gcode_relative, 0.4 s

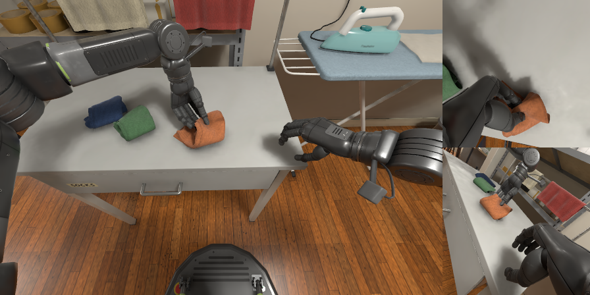R 409 -184 878, 28 27 -92, 65 65 39, 40, tips 15 19 125, 21 74 125, 4 75 125, -13 75 122, -27 77 109. L 516 51 868, -53 -51 -68, -49 -47 74, 3, tips 15 -34 125, 22 -52 126, 7 -52 126, -13 -48 122, -28 -49 109. Base. Head 0 46. Camera 154 -1 1252, 57 0 -82, 0 -100 0

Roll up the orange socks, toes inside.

T2 G91 G1 X2.8 Y2.1 Z-6.1 A-0.9 B0.9 C1.0 S0.0
